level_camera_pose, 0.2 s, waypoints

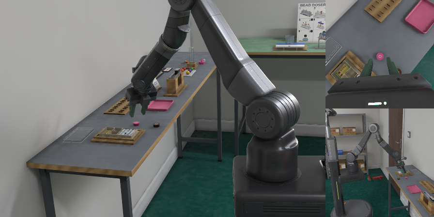R -129 561 1673, -24 87 42, 88 0 48, 40. Base. Camera 622, -2 31 95, 100 5 0
R468640668476587542588500548040 B500500500

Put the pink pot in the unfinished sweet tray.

R465650673476588542588500548040
